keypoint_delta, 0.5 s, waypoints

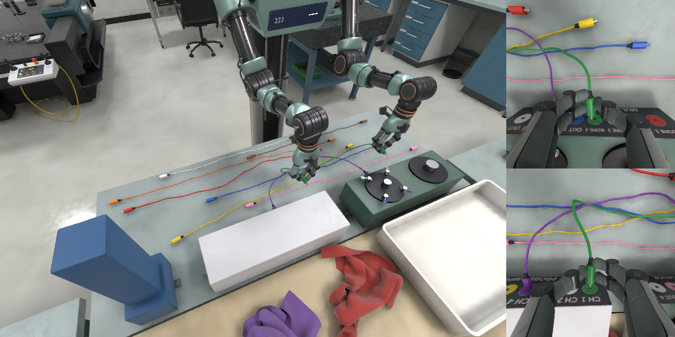R 152 616 484, 6 100 2, 89 -6 45, 6, tips 0 -12 145, 12 11 146, -12 11 146. L 464 612 612, -6 100 -2, 96 6 29, 5, tips 0 11 145, 12 -11 147, -12 -11 146. Base. Camera 1571, -2 76 65, 100 3 0

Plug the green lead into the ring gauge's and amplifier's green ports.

R502500500505500502494501497t500519491i500484493m500485493 L502501500495499498504500501t500471483i500523488m500523488 B500500500
